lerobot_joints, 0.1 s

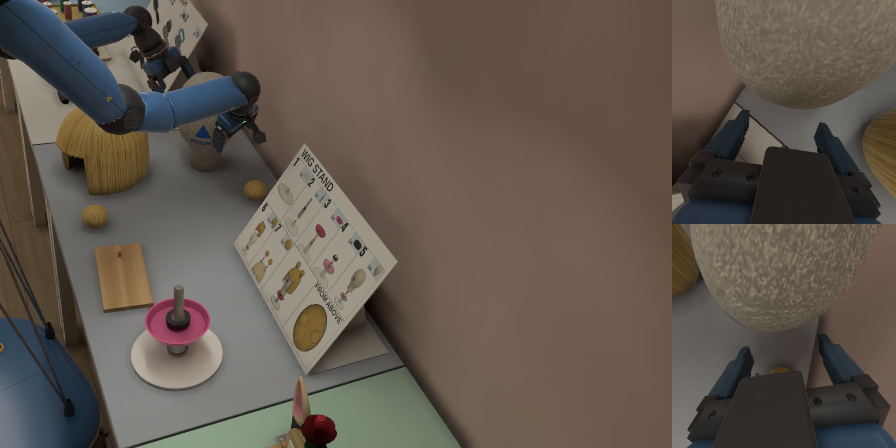R joints -4 31 59 27 -73 -102, 672 -74 903, 26 46 -85, 93 12 34, 94. L joints 2 25 69 23 -72 -88, 670 157 903, 39 -36 -85, -92 -19 -34, 94. Torso joints 759. Base. Camera -271 -1299 1826, 60 53 -60, 73 -66 15
{"right_j1.pos": -4.3, "right_j2.pos": 31.0, "right_j3.pos": 58.7, "right_j4.pos": 27.2, "right_j5.pos": -72.9, "right_j6.pos": -101.6, "right_grip.pos": 100, "left_j1.pos": 2.4, "left_j2.pos": 24.6, "left_j3.pos": 69.2, "left_j4.pos": 23.0, "left_j5.pos": -71.7, "left_j6.pos": -88.3, "left_grip.pos": 100, "t1.pos": 759.1, "forward.pos": 0.0, "left.pos": 0.0, "turn_left.pos": 0.0}

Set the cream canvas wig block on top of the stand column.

{"right_j1.pos": -6.3, "right_j2.pos": 31.8, "right_j3.pos": 55.7, "right_j4.pos": 26.9, "right_j5.pos": -69.8, "right_j6.pos": -100.5, "right_grip.pos": 100, "left_j1.pos": 0.3, "left_j2.pos": 24.9, "left_j3.pos": 67.2, "left_j4.pos": 22.1, "left_j5.pos": -69.1, "left_j6.pos": -87.3, "left_grip.pos": 100, "t1.pos": 759.1, "forward.pos": 0.0, "left.pos": -0.1, "turn_left.pos": 0.0}
